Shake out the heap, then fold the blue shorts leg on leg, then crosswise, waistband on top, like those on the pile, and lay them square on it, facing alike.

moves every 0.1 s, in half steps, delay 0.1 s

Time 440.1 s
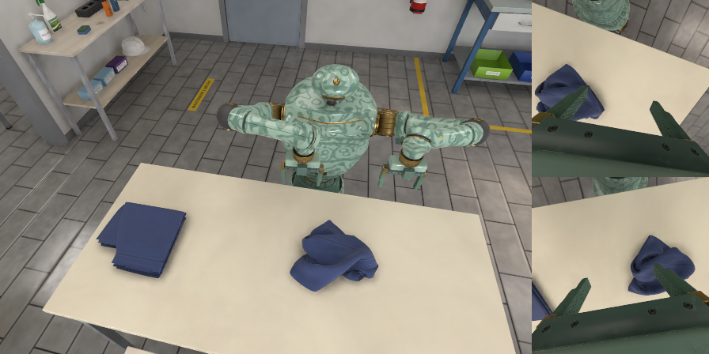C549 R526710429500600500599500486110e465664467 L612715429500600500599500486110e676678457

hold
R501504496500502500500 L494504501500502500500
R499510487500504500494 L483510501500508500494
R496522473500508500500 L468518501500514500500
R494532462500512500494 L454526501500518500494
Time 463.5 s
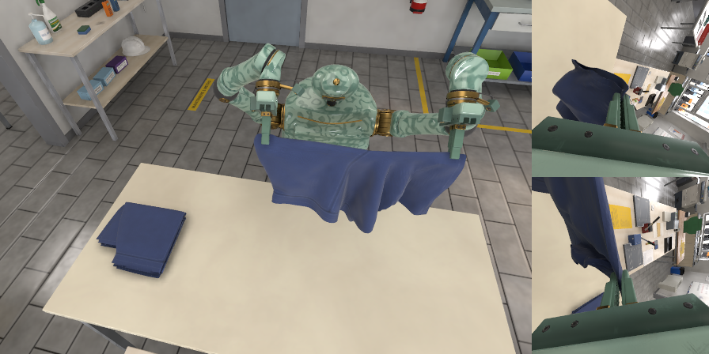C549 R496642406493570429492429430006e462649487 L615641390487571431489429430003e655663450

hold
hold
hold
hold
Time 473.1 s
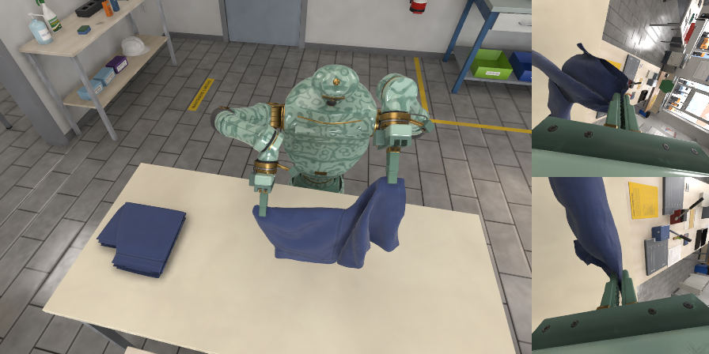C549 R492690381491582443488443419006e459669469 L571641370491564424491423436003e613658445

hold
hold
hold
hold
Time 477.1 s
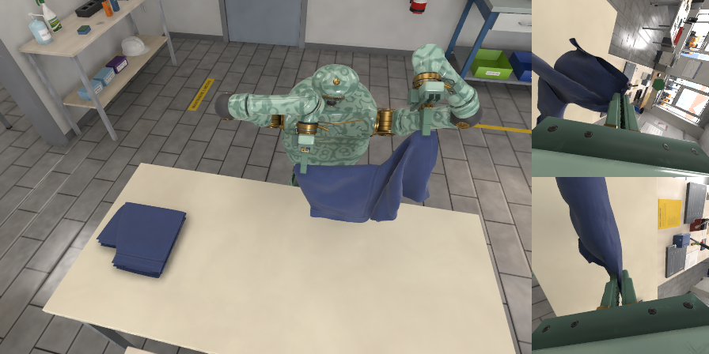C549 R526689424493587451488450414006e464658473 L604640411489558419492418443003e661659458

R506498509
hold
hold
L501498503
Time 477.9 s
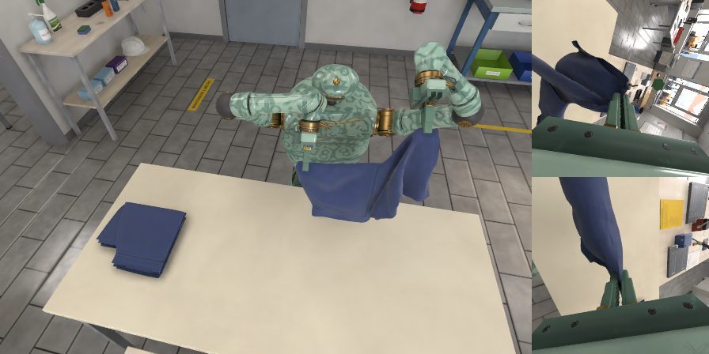C549 R528689426493587451488451414006e465657473 L605640413489557419492418443003e663659459

R497524493 L497518493503500499500e499512487
R497534491504500501500 L497526491506500499500
R495542489506500499500 L495532489506500499500
R494546487507500497500 L494538487506500499500
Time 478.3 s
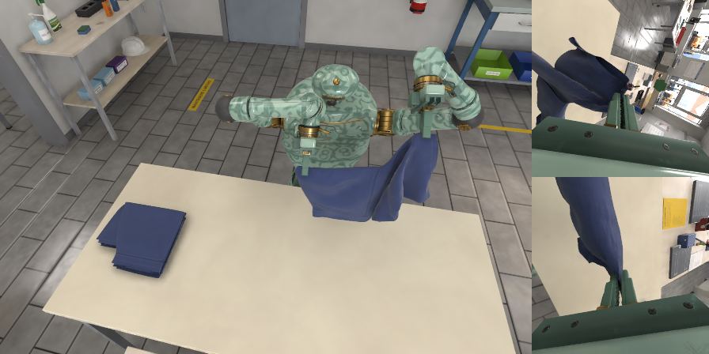C549 R527694424493588453488452413006e464660471 L605644411489559420492420441003e663661457

R495548482506500499500 L495540482506500499500
R493548481506500499500 L494540479507500500500
R493544481506498499500 L493538481
R492542480 L492538480504500501500
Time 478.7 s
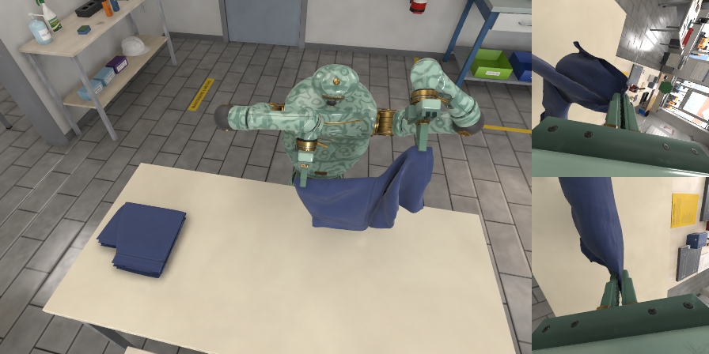C549 R526705420494590457488456411006e462666468 L604653407490563423491423437003e664665454

R491540477503500499500 L491538477506500499500
R491540477503500499500 L492538476506500499500
R489538476503500499500 L491538475506500499500
R488538475503500499500 L491538475506500499500
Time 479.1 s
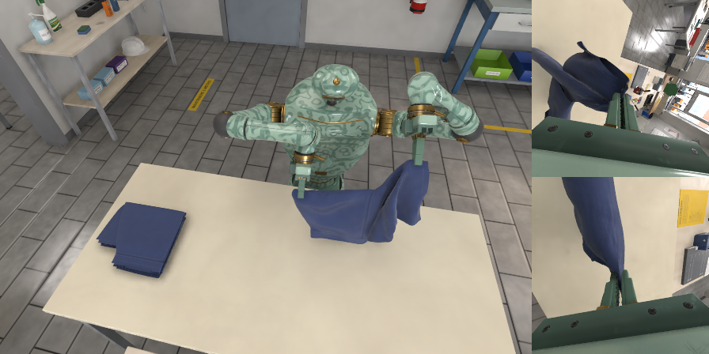C549 R524714415494591459488459410006e461672465 L602662402490566426491425434003e663670451

R487538472503500499500 L489536473504500501500
R487536472503500499500 L488536471504500501500e488530475
R487536472503500499500 L489538469506500499500
R487534470503500499500 L488538468506500499500
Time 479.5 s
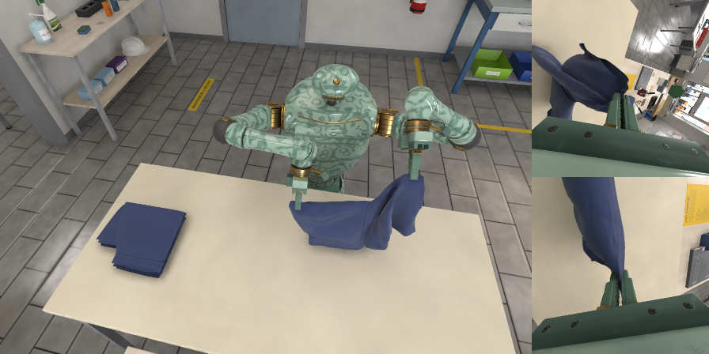C549 R522722409495592461488461409006e460677463 L600670396490569428491428431003e661675446

R487534470 L486538467504500501500
R487532470503500499500 L486536467504500501500
R485532468 L486536467506500499500
R484530466 L485536464
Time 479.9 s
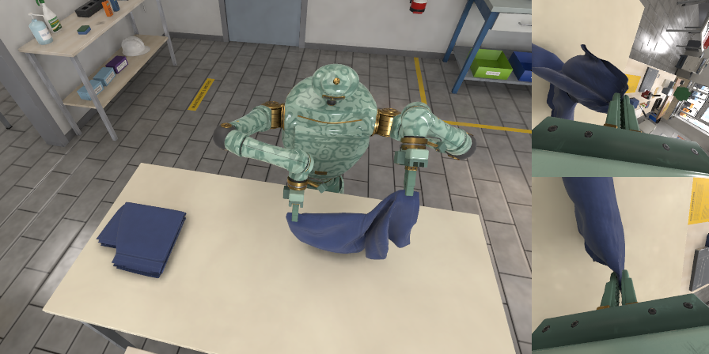C549 R519730402495593463488463408006e460682460 L597678388491572431490431429003e658681442

R483528465503500499500 L485536461503500499500
R483528465 L486536460506500499500
R484524466 L484532463506500499500
R485520468501500498500 L485528468503500499500
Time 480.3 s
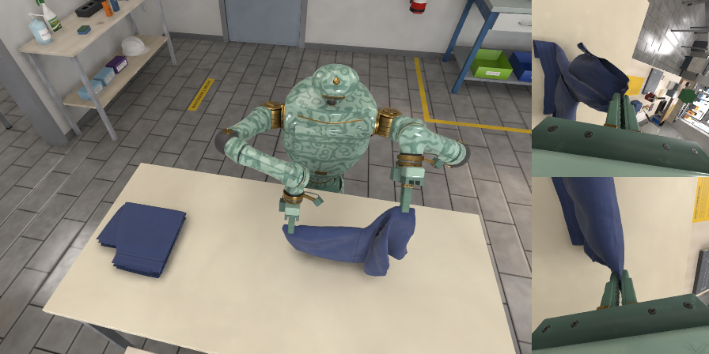C549 R515737394495594465488465407006e461686458 L594686379491575434490434426003e654686438

R489514476 L489520476503500499500
R491510484502500501500 L492514483
R496504492 L496506492
L498500499
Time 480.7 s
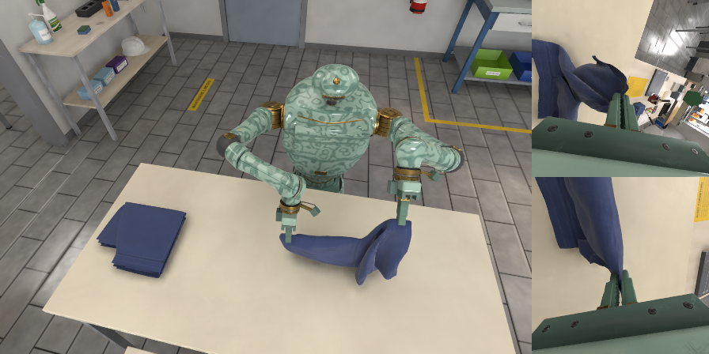C549 R513740389496594466488466407006e463689457 L592691373492577436490436424003e650689435

L502498501
hold
hold
hold
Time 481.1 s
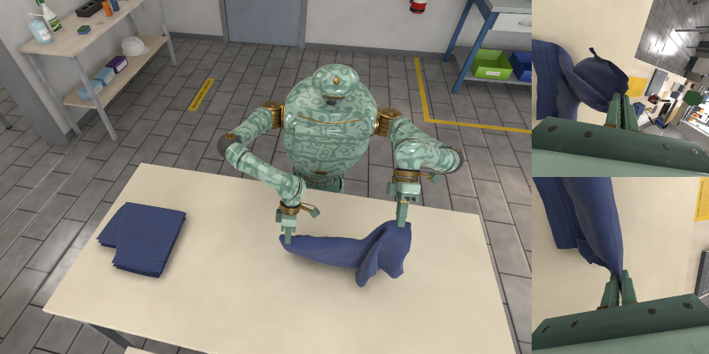C549 R513741388495594466488466407006e463689456 L591692373492576436489436424003e649690435

hold
hold
hold
R499498502
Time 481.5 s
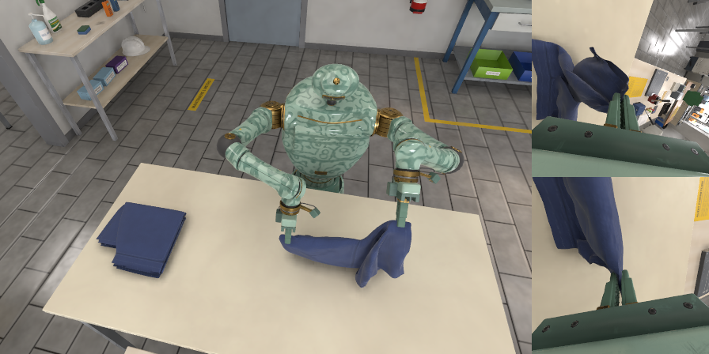C549 R513741388495594466488466407006e463689456 L591692373492576436490436424003e650690435

hold
hold
hold
hold
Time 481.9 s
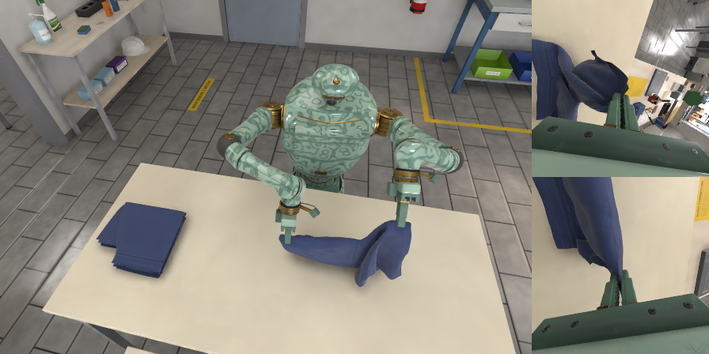C549 R513741388495594466488466407006e463689457 L591692373492576436490436424003e650690435

hold
hold
hold
hold
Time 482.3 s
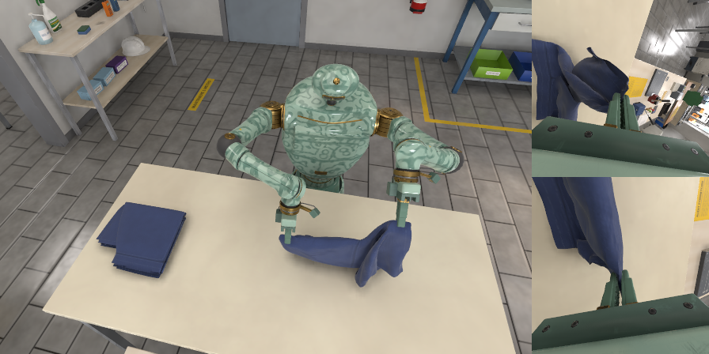C549 R513741388495594466488466407006e463689457 L591692373492576436490436424003e650690435

hold
hold
hold
hold
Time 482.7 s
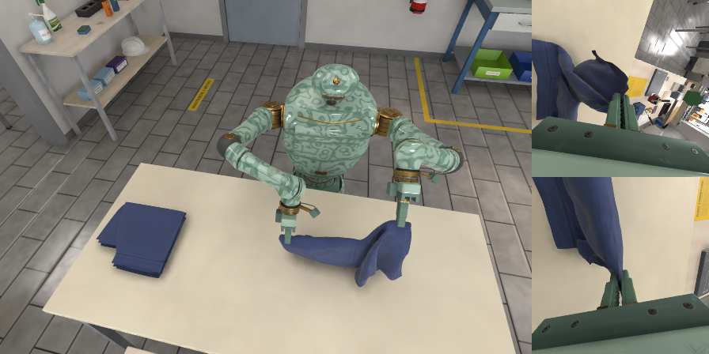C549 R513741388495594466488466407006e463689457 L591692373492576436490436424003e650690435

hold
hold
hold
hold
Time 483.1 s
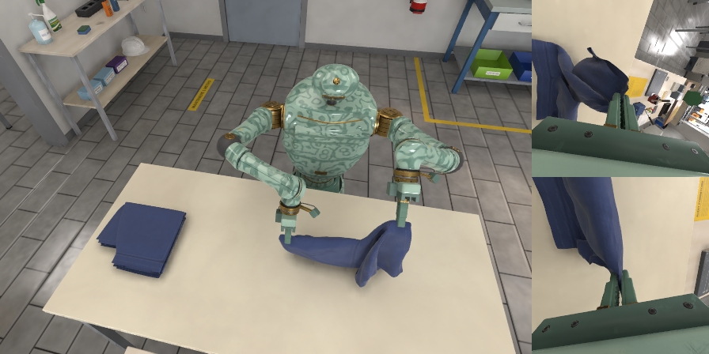C549 R513741388495594466488466407006e463689457 L591692373492576436490436424003e650690435

hold
hold
hold
hold
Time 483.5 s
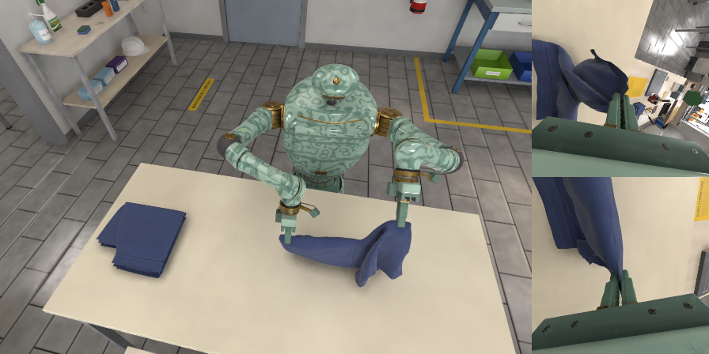C549 R513741388495594466488466407006e463689457 L591692373492576436490436424003e650690435

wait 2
R493496503 L493496503
R486496503 L487496506
R477496506 L477496506
R470496506 L471494507
R462494506 L463492509
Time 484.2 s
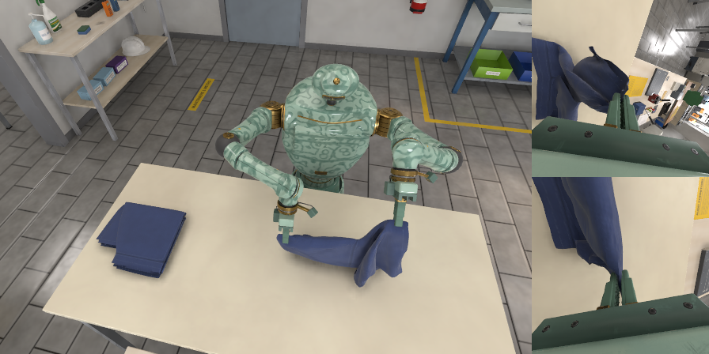C549 R510740389495594466488466407006e461689458 L589692373492577436490436424003e648689434

R458494508 L460492510499500502500
R456494509 L457494510
R456494509 L457494510497500501500
R457492507 L457494510
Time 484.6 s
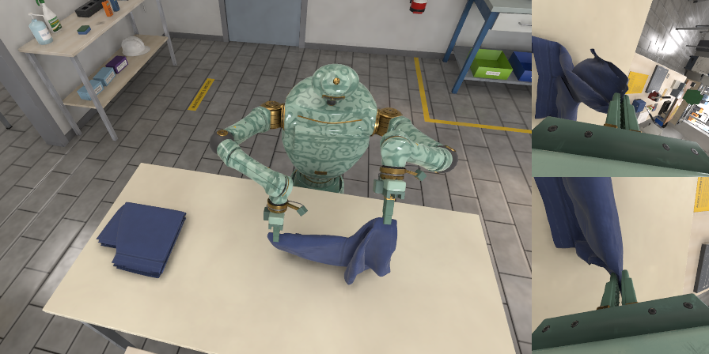C549 R501740390495594466488466407006e455689462 L581691375491576436490435424003e642687433

R456494509500502500500 L457492510
R456494509 L457492510
R456494509 L458494508
R457494507 L458494508497500501500
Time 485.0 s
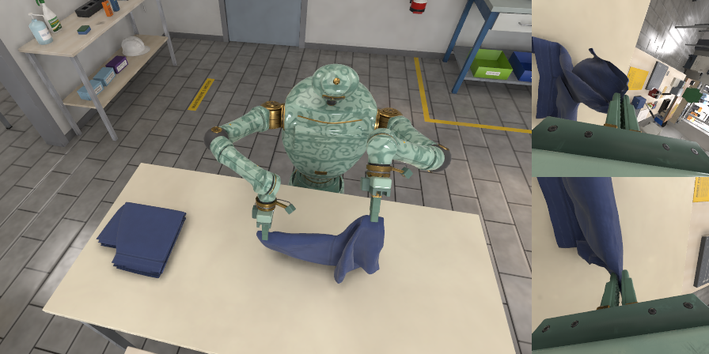C549 R492739391495594466487466407006e450689466 L571690376491576435490435425003e635684432

R457494507 L457492510
R456494509 L459492511e463496497
R456494509 L460494510
R460494507 L464494507499500502500
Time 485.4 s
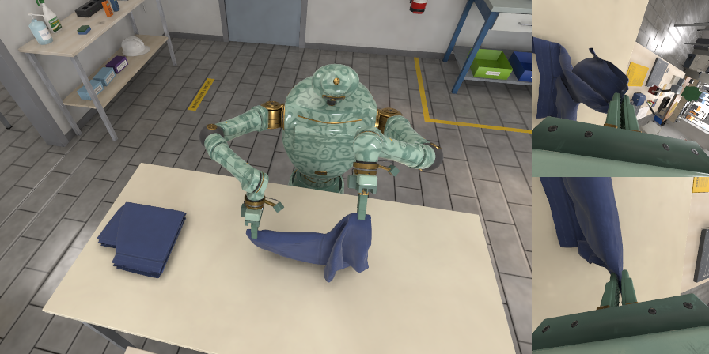C549 R483738393495594466487466407006e445690471 L562689378491575435490434426003e628682432

R467494507 L468492508
R474496507 L476494508
R483496503 L482496505
R492498502
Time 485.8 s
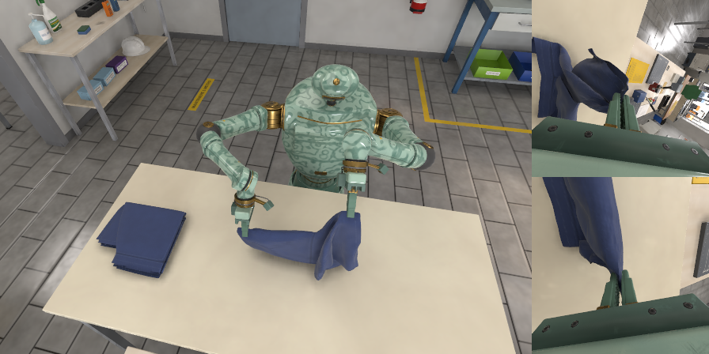C549 R475737394495594466487466407006e442690475 L555688379491575434490434426003e621681432

L499498502
hold
hold
L501498503
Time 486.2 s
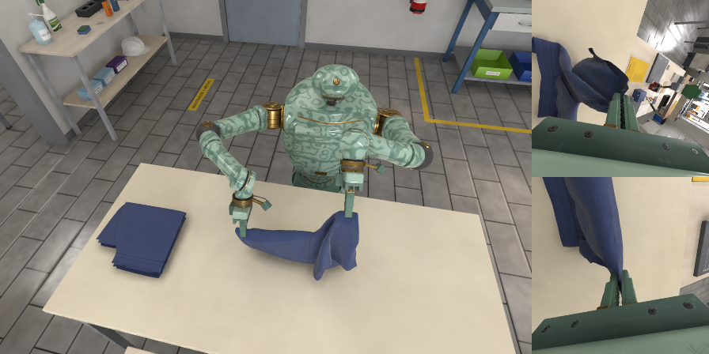C549 R474737394495594466487466407006e441690475 L554688379491575434490434426003e620681432

hold
L502498504498500499500
hold
hold
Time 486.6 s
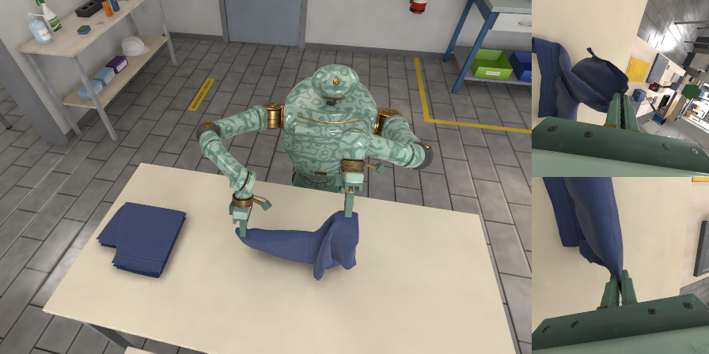C549 R474737394495594466487466407006e441690475 L554688379491575434490433426003e621681432

hold
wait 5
R500500500 L501506498
R499504494 L502516494
R499510490 L505528489499500502500
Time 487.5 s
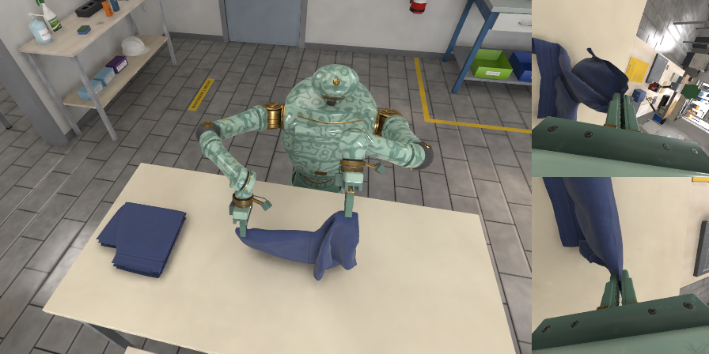C549 R474737394495594466487466407006e441690475 L554688379491574434490433426003e621681432

R500516486 L506536484
R498518482 L506546480497500501500
R498518482 L507552476
R498520482 L509554475496500499500
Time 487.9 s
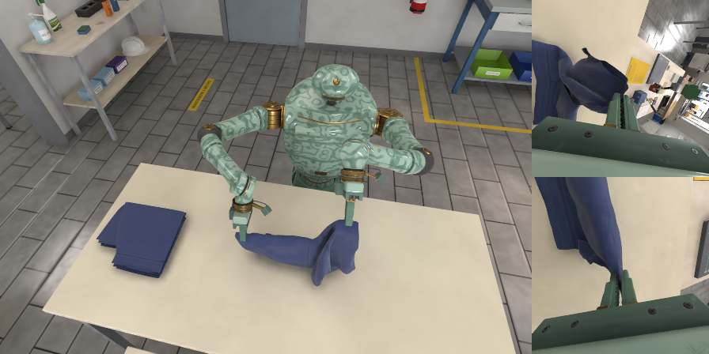C549 R474740390495594466487466407006e443692473 L555696375491574433491432427003e623687430

R499520480 L509554475
R499520480 L507554476497502501500
R498520482 L507554476497502501500
R499518483 L508554474497500501500
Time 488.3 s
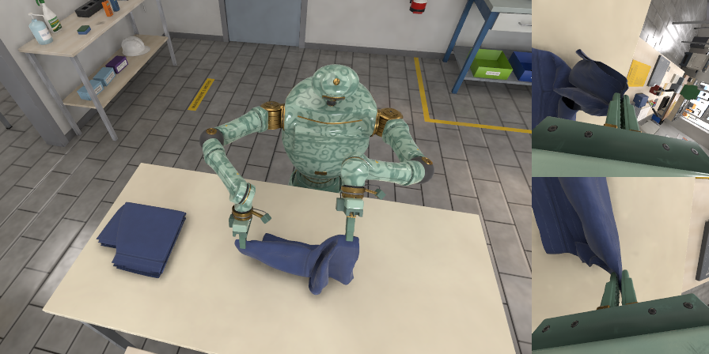C549 R473745386495594466487466407006e445694470 L557708370490572432490431428003e625696428

R499518483 L508554474497500501500
R498520484498498499500 L506554473497500501500
R498520484 L506554473497500501500
R498518484497500501500 L506554473497500501500
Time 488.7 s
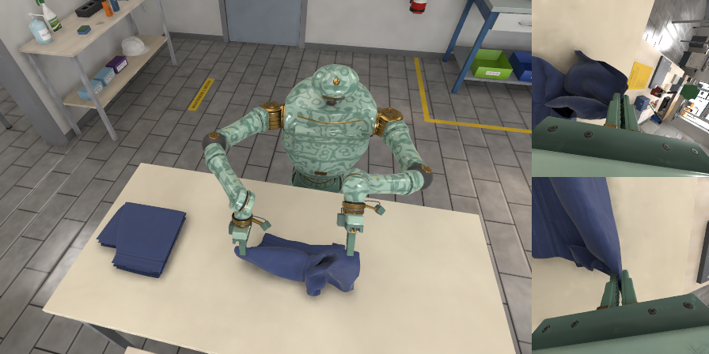C549 R473750382496594466487466407006e447697467 L558720363490571430490430430003e627704428

R499516483 L509554472497500501500
R500518486 L509552472497500501500
R500518486 L506552473497500501500
R500518486497500501500 L504552472496500499500
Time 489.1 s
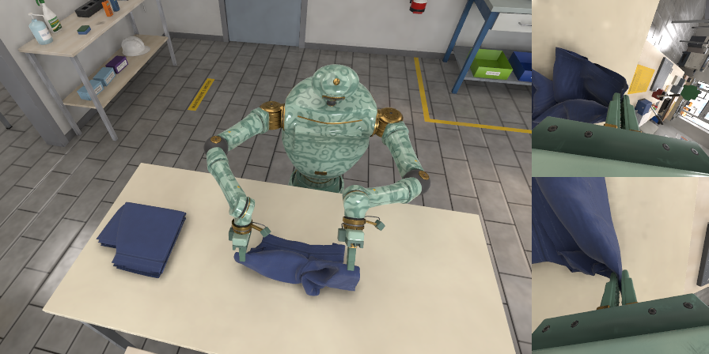C549 R473754378495594465487465407006e449699465 L560732357490570429491428431003e627711428

R500518486 L505554470
R500516486497500501500 L505552470497500501500
R500516486 L506550473496500502500
R501514488 L505546474
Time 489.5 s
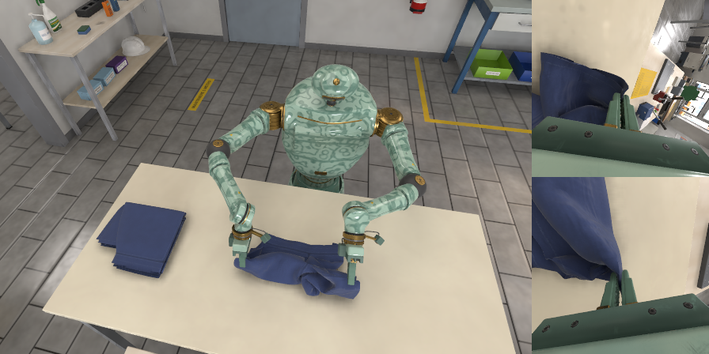C549 R473758375495593464488463408006e451702463 L561743350490569428491427432003e626717429

R499512490498500499500 L504538476
R500508493 L504530483498500499500
R501506496 L502520489
R501502498
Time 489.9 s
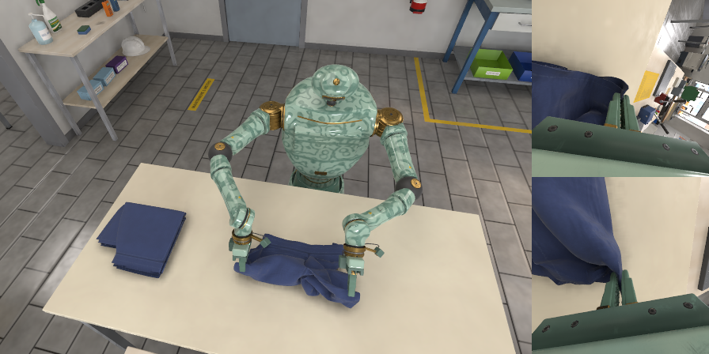C549 R472761372495593463487463408006e453704461 L562752345490568427491426433003e624721429

hold
L501498503
hold
hold
R499498502500500500540 L500498500500500500540
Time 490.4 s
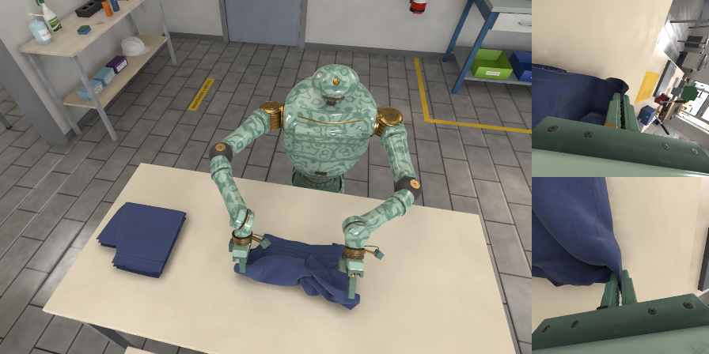C549 R472762372495593463487462408006e453704461 L562754345490567427491426433003e624722429

R501498503500500500540 L500498500500500500540
R502498501500500500540 L502498501499500502538
R502498501500500500511 L501498503
hold
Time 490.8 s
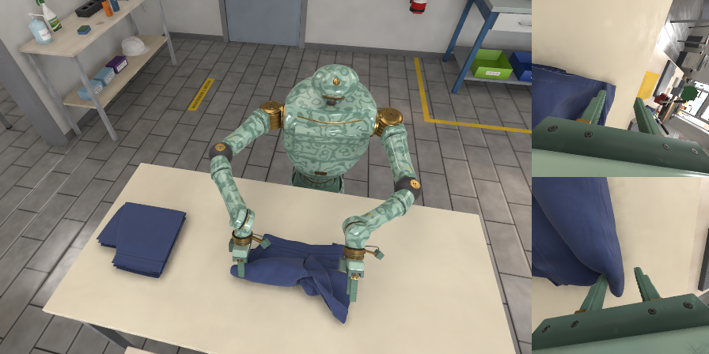C549 R472762372495593463487462408050e453704461 L562754345490567427492426433050e624722429

R499498502
hold
hold
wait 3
R501484503 L501486506501500498500
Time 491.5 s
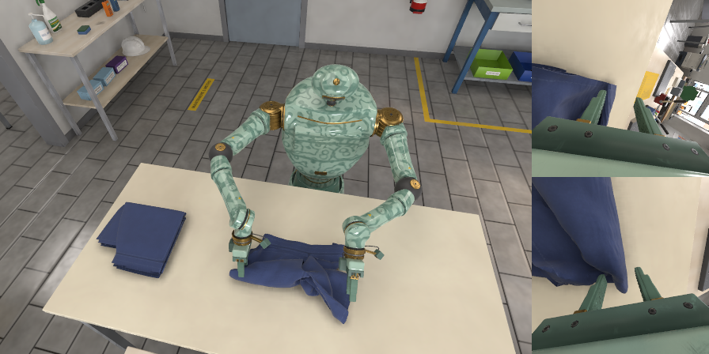C549 R472762372496593463487463408050e453704461 L562754345489567427492426434050e624722429

R501468506502500501500 L501470513504500498500
R504448512504500501500 L502450523508500498500
R506436516504500501500 L503440531510500499500
R507430522506500499500 L502436540511500498500
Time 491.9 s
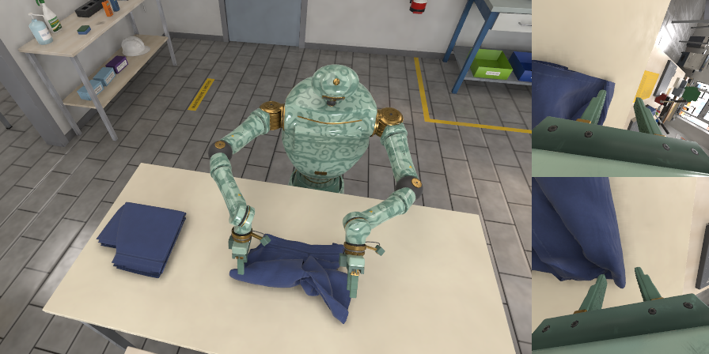C549 R473756373495593464488464408050e453701461 L562748347490569429491428431050e625719429

R508434524507500500500 L503440545514500497500
R510454528510502499500 L502456552517500497500e507464497
R512476532511504498500 L501478556522500496500
R516492537513504499500 L498496561528500494500
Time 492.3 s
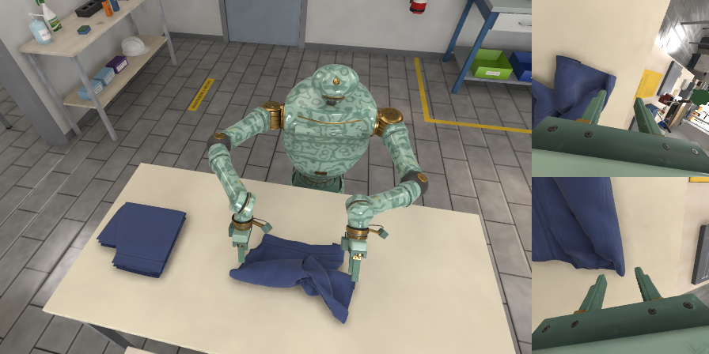C549 R474743378495595469487468406050e452693463 L562736356491576435489435425050e627712428

R520498542514504497500 L495504566532500495500
R524500547515506496500 L491506571534500496500
R529500550517506497500 L489506574535498497500
R536502555516506498500 L486508579537498495500
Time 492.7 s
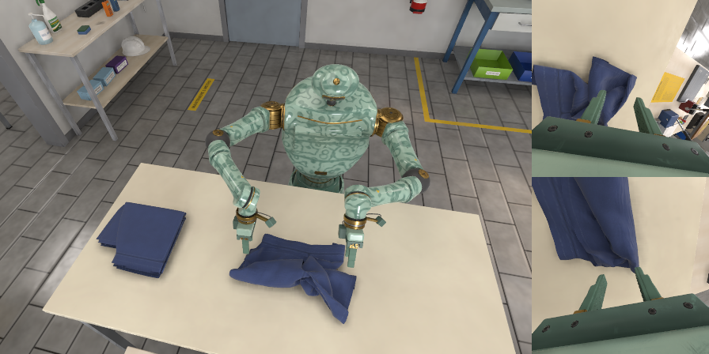C549 R478742386497598478483478404050e451691464 L562737370494588453487453413050e626708428

R538502559516506498500 L482510582535500494500
R540502563515506496500 L479516587535500494500
R543502565515506496500 L476516587535500494500
R543502562514506497500 L476518583532500495500
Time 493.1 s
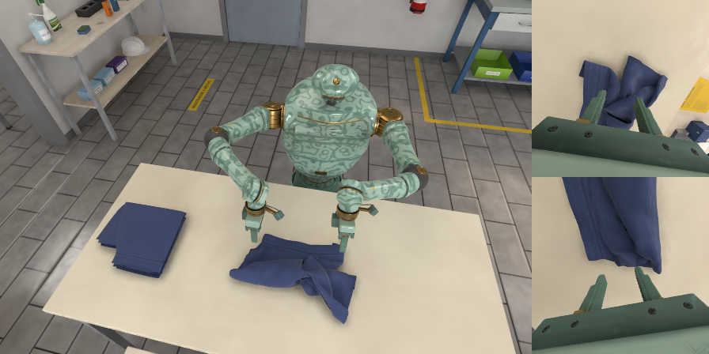C549 R486743398498599489479489403050e450689466 L558739386497597476486476404050e623704428

R539502557514504497500 L479518572528498497500
R532502545511504498500 L483516558523498498500
R522502532 L487512542516500498500
R512500518503500499500 L493506524508500498500
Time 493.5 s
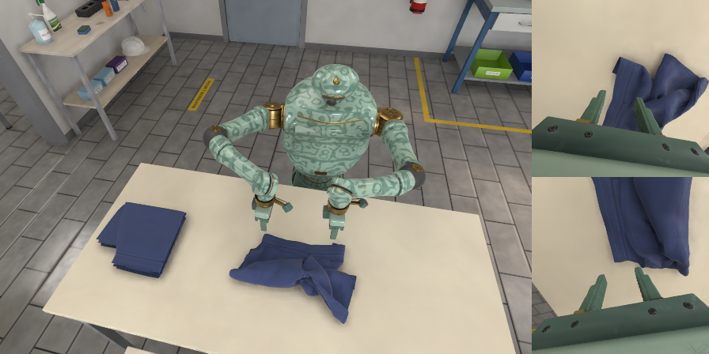C549 R494743410499600498475498403050e449689467 L554743401500600496486496401050e620702428

hold
R502500501501500498500
R500500500
hold
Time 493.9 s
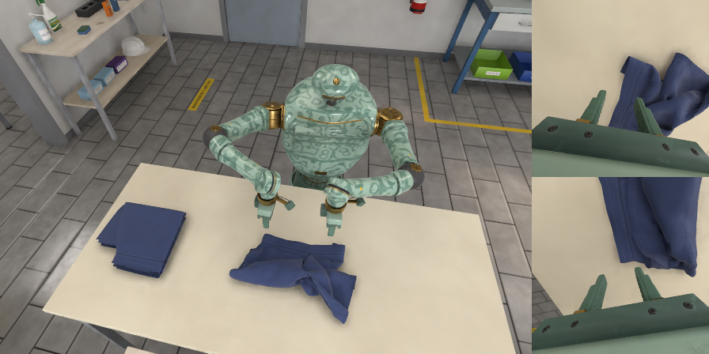C549 R496744412500600500475500403050e449689467 L553744404501600500486500401050e619702428

hold
hold
L500500500
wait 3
R500508500 L502508504
R500518500 L506518506
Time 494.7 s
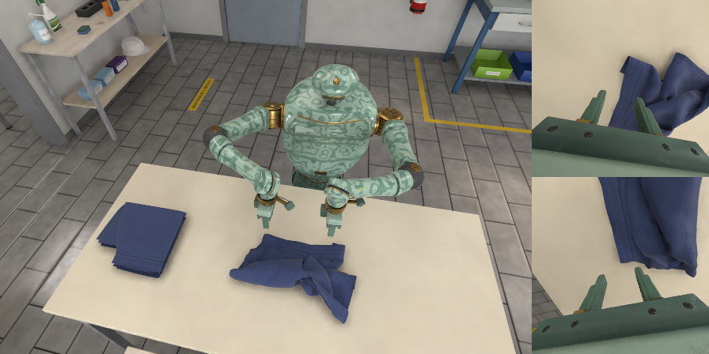C549 R496744412500600500475500403050e449689467 L553744404501600500486500401050e619702428

R501534498 L508534510
R499544497 L511544512
R499550497 L512550515
R499550497500498500500 L513550516
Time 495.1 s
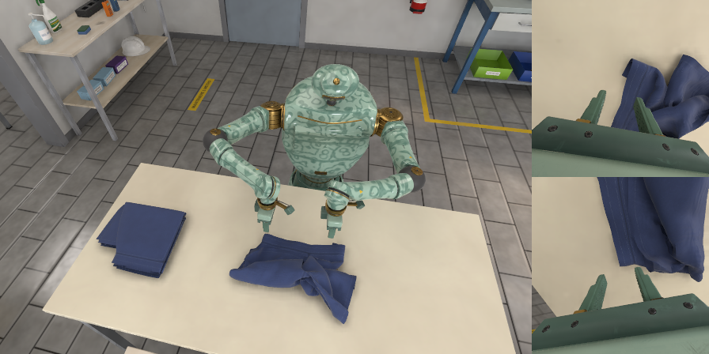C549 R496750412500600500475500403050e449692466 L554750406500600500486500401050e622706428

R499548497 L513550516
R499548497 L512550515
R501548496 L513550513
R501548496 L512548515
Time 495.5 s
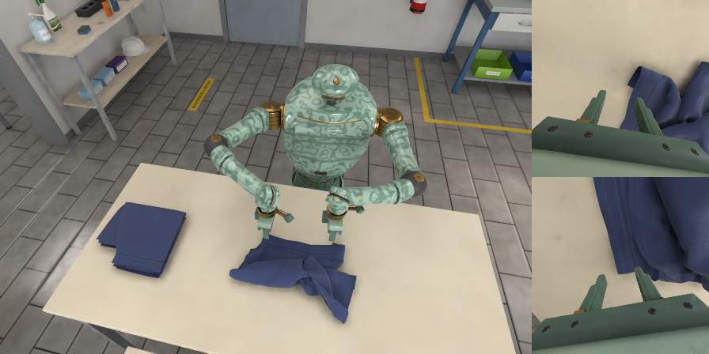C549 R495761411500600500475500403050e449698465 L557761409500600500487500401050e626714428

R501538498 L511538512
R500526500 L508526510
L504512505
R500502500500498500500
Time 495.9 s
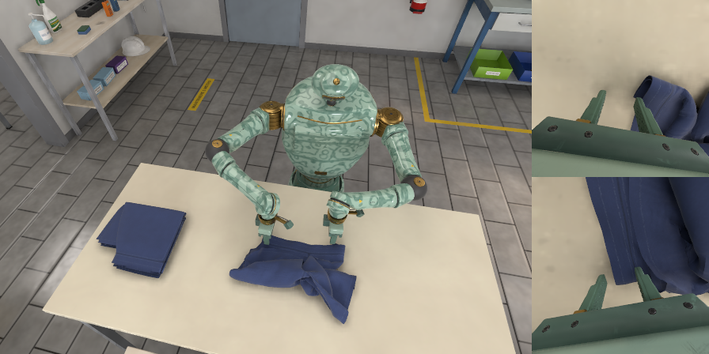C549 R495770410500600500475500403050e449702464 L559770411500600500487500401050e628719429

hold
hold
R501500503 L501500503
R503506502 L501506503
